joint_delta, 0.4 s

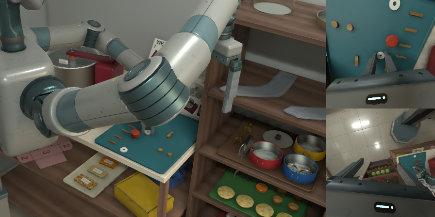R joints -1 121 29 108 -51 102 -149, 400 -451 495, 0 0 -100, 0 100 0, 128. L joints 82 20 -102 96 -100 76 -61, 578 38 16, 0 0 -100, -65 76 0, 29. Torso joints 735. Base. Camera -260 -1080 1012, 54 66 -53, 80 -60 7

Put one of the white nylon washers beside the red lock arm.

R500500500501500500500500 L541506510522538521506485 B500500500
